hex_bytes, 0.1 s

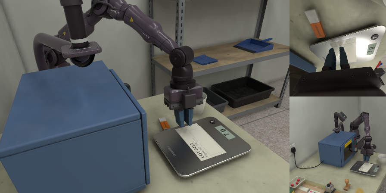R 95 350 475, 4 99 -16, 97 0 26, 14. Camera 407, -2 49 87, 100 5 0

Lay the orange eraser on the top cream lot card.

801800800800800800DA1
